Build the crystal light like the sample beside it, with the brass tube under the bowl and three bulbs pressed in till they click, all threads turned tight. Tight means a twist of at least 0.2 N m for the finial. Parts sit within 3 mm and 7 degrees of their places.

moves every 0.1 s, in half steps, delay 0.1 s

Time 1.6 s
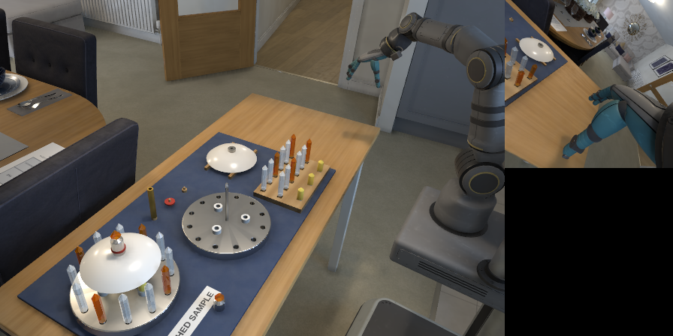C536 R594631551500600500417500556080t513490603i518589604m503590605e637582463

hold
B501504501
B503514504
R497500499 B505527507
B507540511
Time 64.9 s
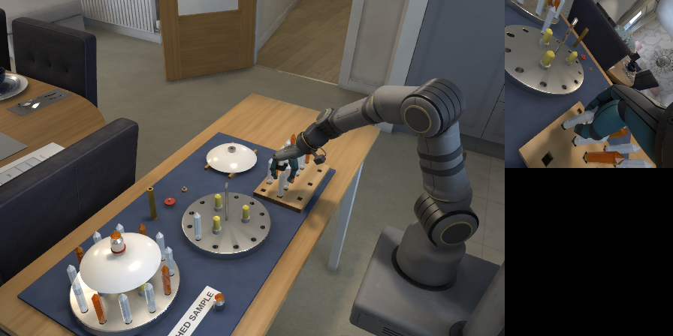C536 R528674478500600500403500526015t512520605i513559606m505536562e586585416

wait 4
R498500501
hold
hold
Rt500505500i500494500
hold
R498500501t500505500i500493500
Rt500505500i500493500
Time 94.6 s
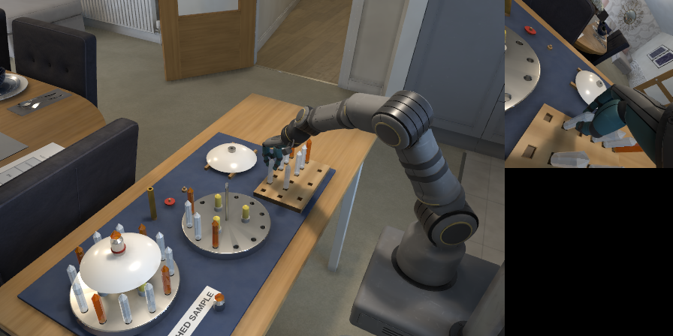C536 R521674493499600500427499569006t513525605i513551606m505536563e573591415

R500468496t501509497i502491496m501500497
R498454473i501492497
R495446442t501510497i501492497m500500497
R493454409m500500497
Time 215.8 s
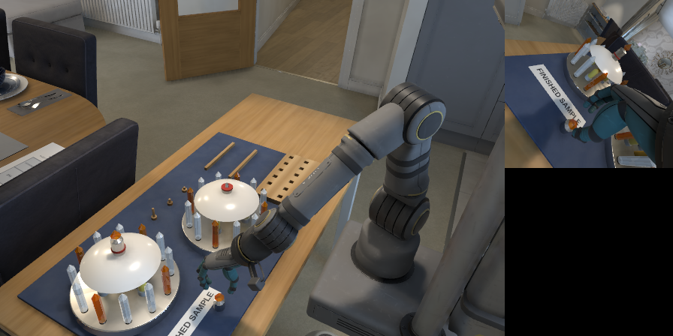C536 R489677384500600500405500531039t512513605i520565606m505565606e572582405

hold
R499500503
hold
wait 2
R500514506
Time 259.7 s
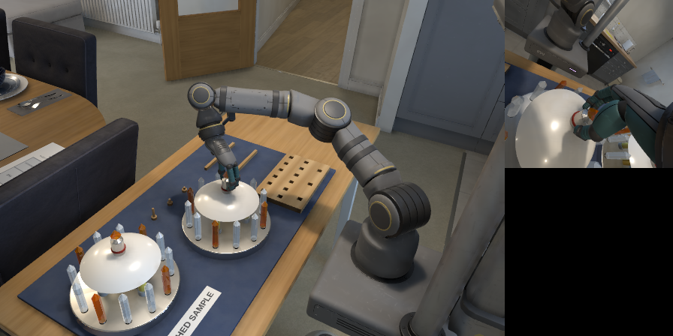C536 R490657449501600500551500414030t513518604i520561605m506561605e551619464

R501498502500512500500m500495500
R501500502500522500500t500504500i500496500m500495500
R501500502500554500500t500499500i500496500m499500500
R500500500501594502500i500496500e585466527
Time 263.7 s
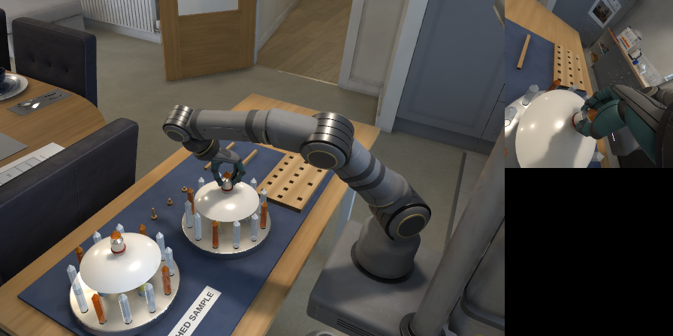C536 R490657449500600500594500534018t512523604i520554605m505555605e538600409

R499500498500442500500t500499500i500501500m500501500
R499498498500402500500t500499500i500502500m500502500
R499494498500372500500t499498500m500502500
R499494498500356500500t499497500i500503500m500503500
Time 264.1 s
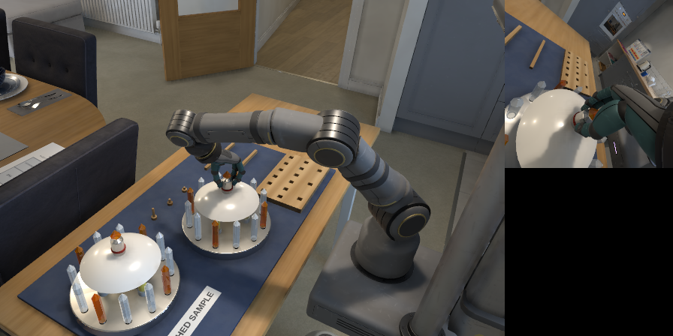C536 R490658449500600500584500554022t513521605i521555605m505557605e542597407

R499496498500350500500t499497500i500503500m500503500
R499498498500350500500t500497500m500503500
R501500497500348500500i500502500
R502500499500350500500t501499500i500502500
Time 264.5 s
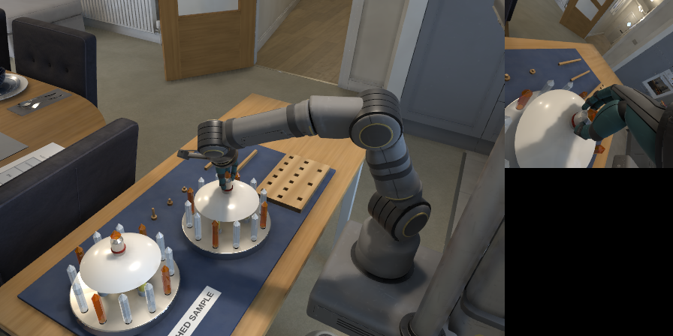C536 R490657449500600500513500599029t512518605i521559605m506560605e565584410

R501500497500348500500
R501500497500352500500
R502500499501362502500
R501498502501374502500e558500544
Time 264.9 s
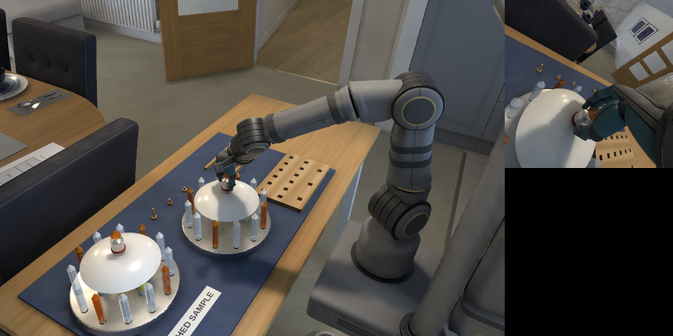C536 R490657448501600499445502584030t513518605i521560605m506561605e578581417

R500496504501384504500
R498496505501390504500
R498496505501392504500e519516583
R498496505501386502500
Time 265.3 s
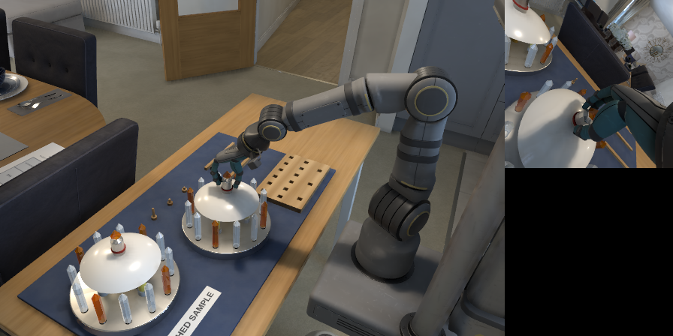C536 R490657448501600499406501533030t513518605i521561605m506561605e586581424

R500500504501374502500
R500506504500360500500
R501512504500352500500
R500512504499350498500
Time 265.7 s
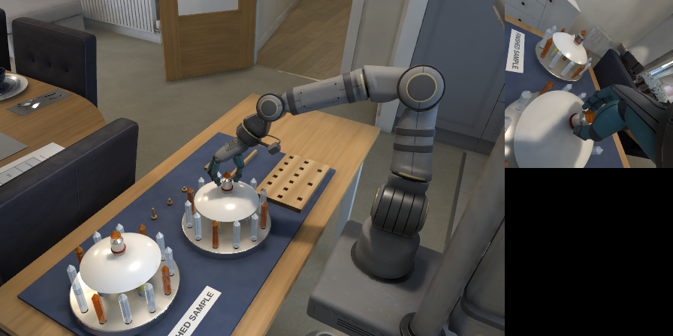C536 R490655449500600500408500461030t513517605i521561605m506561605e587592451

R499510503499350498500
R499508503500350500500
R501508502500348500500
R501506502500348500500
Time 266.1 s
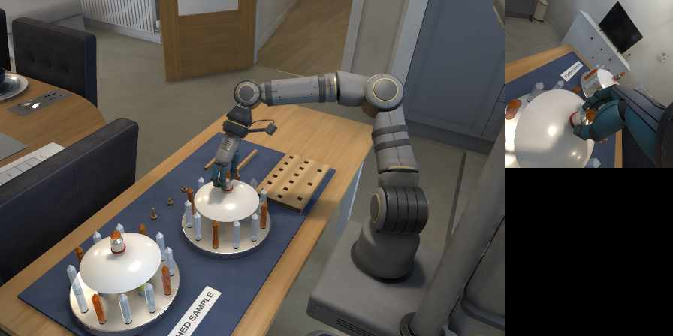C536 R490656449500600500464500407030t513517605i521561605m506561605e572608466

R500502500499348498500
R500500500499370498500
R500498500499412498500
hold
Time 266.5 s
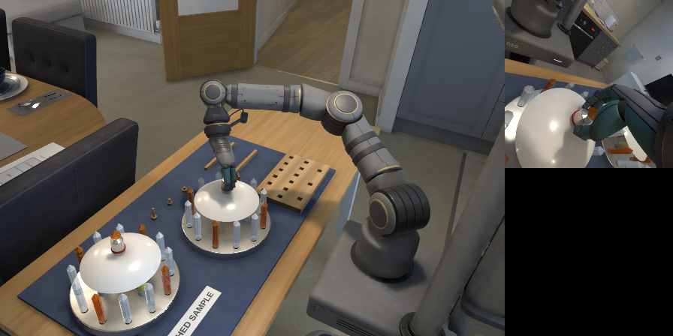C536 R490657449500600500532500405030t513517605i521561605m506561605e556616465

hold
hold
hold
hold
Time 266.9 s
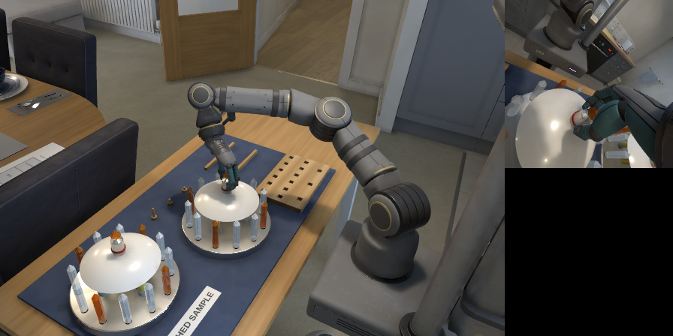C536 R490657449500600499550499414030t513517605i521561605m506561605e551618463

R502498499502504499500t500506500i499496500m500495500
R502498499500508500500
R502498499500512500500i500496500m500495500
R502500499500522500500i500496500m500495500
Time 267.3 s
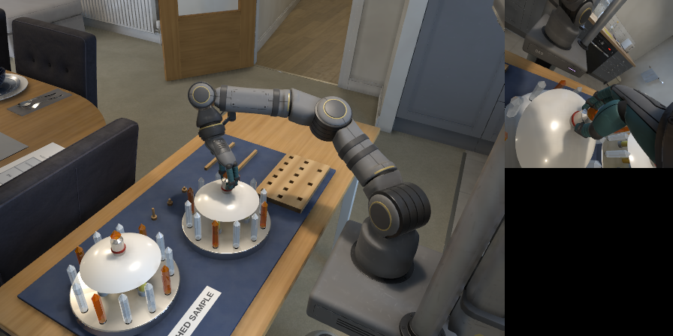C536 R490657449500600500549500413023t513522605i520557605m506557605e551618463

R502500499500556500500t500500499i500496500m500499500
R503500501501594502500t500501499i500499500m500499499e584460523
R503498501500626500500t501508498i500498499m500496498
R503498501500642500500t502515496i499495498m499493497
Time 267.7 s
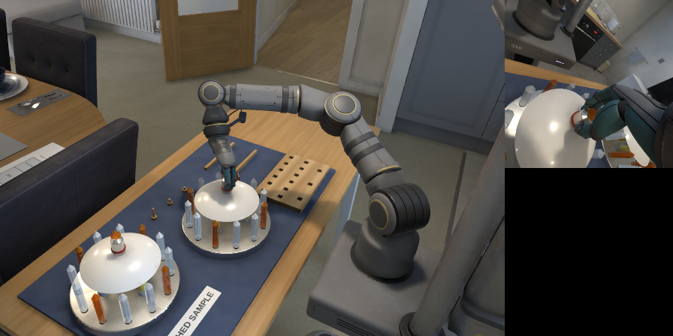C536 R490657449500600501520501402022t512521604i520555605m506556605e557616466

R500498500498648501500t503519495i499493498m499491497
R500498500498650501500
R499498498498652501500m500491497
R501496497498652501500t505517495i498493498
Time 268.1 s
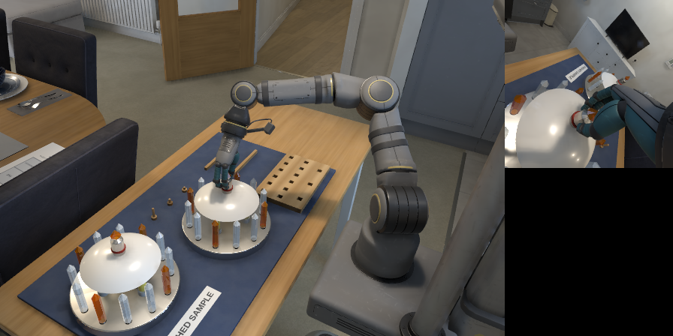C536 R490657449501600501437501422018t509524604i521554605m505555605e581601462

R501496497499652503500t507517495
R500498500499646503500t509517495
R500502500501618502500
R500506500500586500500t511517495m499490496
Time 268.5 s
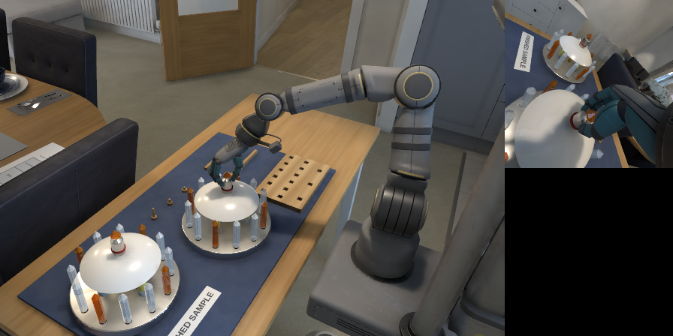C536 R490656449500600500402500481018t507524604i520554605m506555606e589588445

R500506500499558498500e487476421
R500506500499546498500
R499500503500492500500t513516495
hold
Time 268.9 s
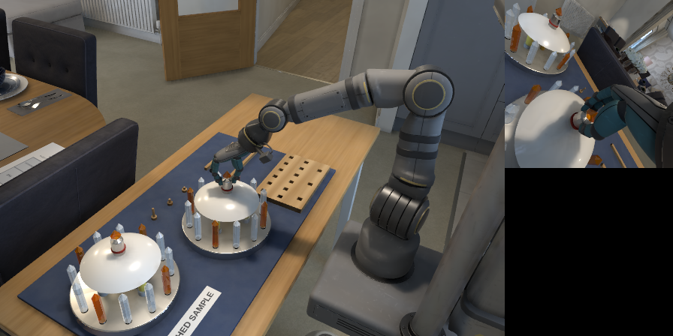C536 R490656449500600500401500514017t507524603i520554605m505555605e587582429

hold
R499500498
Rt511516495i498491497
R499500496500496500500t508511497i499493498m500494498
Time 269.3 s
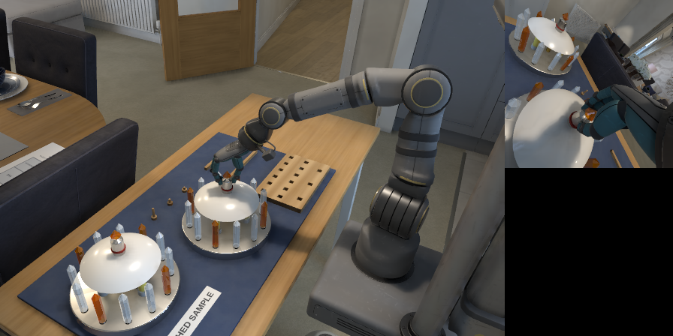C536 R490656449500600500400500504017t510524604i520555605m505554605e587582431

R499500496500492500500t502503499i500498499m500498499
R500502494500484500500t500499500i500501500m500501500
R500502494500470500500t500499500i500502500m500501500
R500504494500462500500t501499500i500502500m500502500
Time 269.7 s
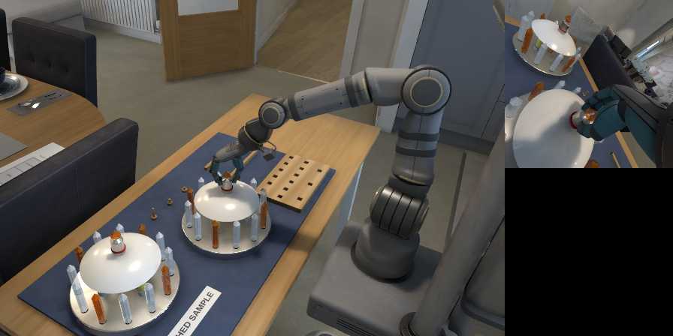C536 R490656449499600500400499497021t509522604i521557605m505556605e588583433

R499504496500468500500t501498500i500503500m500502500
Rt501496500i500503500m500504500
hold
Rm500503500
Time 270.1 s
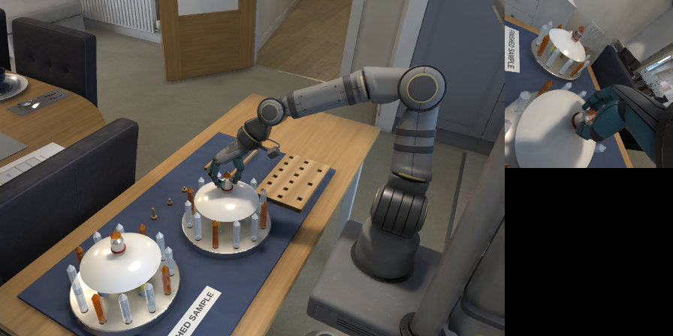C536 R490657448499600500401499484028t510519604i521560605m505560605e588585439

Rt501499500
Rt502499501
Rt502503501i499498501m500496500
R503500501t502505501i499496501m500495500
R503500503t501506500i500495500m500494500
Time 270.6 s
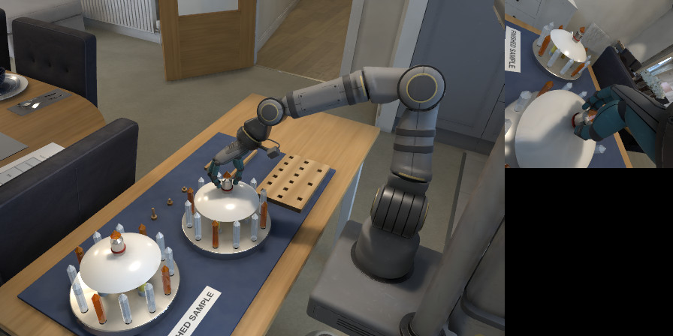C536 R490657448499600500401499483027t512519605i520559606m505559606e588585439

Rt501506500i500493500m500494500
R501500502500502500500t500501500i500493500m500499500
Rt501506498i499497499m500496498
Rt502517495i498493497m500491496
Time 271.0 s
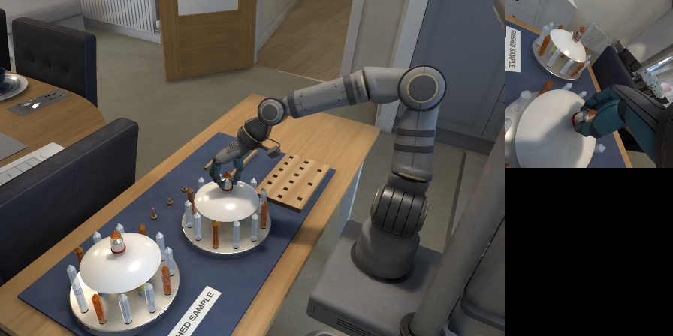C536 R490657448499600500401499484020t512522605i520554606m505557606e588585439

Rt503526490i498488495m500486494
R501500502500504500500t502520493i499490496m500489495
R501498502500514500500i499491497
R500498500500524500500t502518494
R500498500500532500500
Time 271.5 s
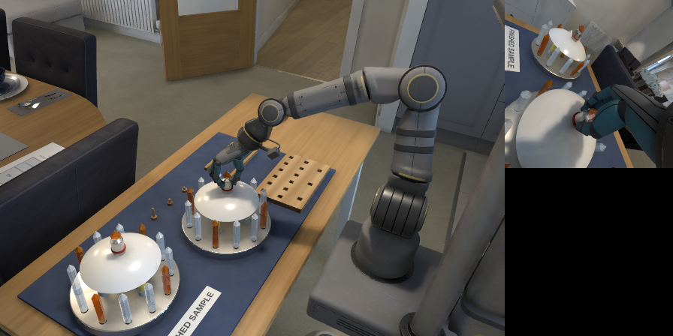C536 R491657448499600500401499488018t512524604i521554605m506556605e588584436

R498498501500536500500t503520493m499487495
R499498503500538500500t504522492i498490497m499486495
R499500503500538500500t505525490i497488496m499484494
R499500503500538500500t506526489m499483493
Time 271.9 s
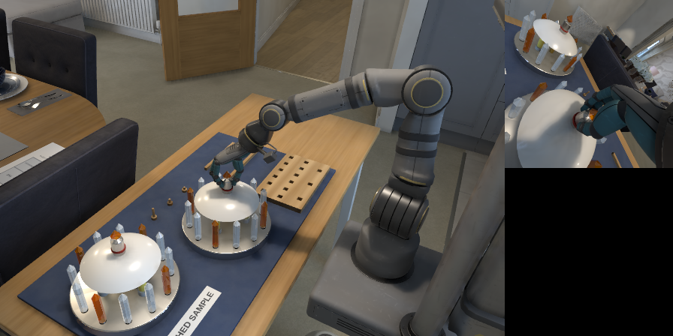C536 R490657448500600500400500504017t511525604i521553605m506557606e587582430

R500500504498538501500
R500500504498538501500
R500498504500536500500
R500498506500530500500
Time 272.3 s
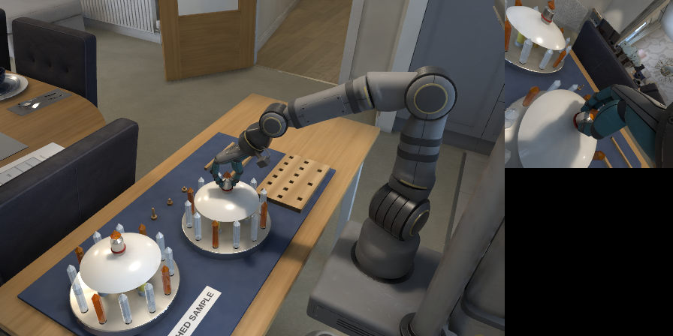C536 R490657448500600500403500525016t508525604i520552605m506557606e586581423

R500498506500524500500t510525489m498483492
R500498506500518500500
R500498506500516500500t513525490m499482492
R501500504500496500500
